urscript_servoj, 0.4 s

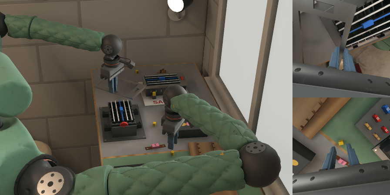R joints 112 51 -111 122 -81 80 -38, 645 -200 57, 0 0 -100, -96 -28 0, 28. L joints 112 46 -106 113 104 -84 -15, 706 177 116, 0 0 -100, -98 -19 0, 11. Torso joints 459. Base. Camera -450 -1016 1127, 64 55 -54, 66 -75 1
servoj([1.9506, 0.8940, -1.9339, 2.1334, -1.4109, 1.3902, -0.6700]) # right
rq_move(191) # right
servoj([1.9610, 0.8069, -1.8547, 1.9724, 1.8065, -1.4670, -0.2588]) # left
rq_move(229) # left
set_torso([0.459])
set_base([0.000, 0.000, 0.0000])

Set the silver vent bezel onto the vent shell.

servoj([1.9488, 0.8938, -1.9350, 2.1337, -1.4133, 1.3885, -0.6694]) # right
servoj([1.9432, 0.7930, -1.8102, 2.0719, 1.8086, -1.4696, -0.6387]) # left
rq_move(255) # left
set_torso([0.461])
set_base([0.000, 0.000, 0.0001])
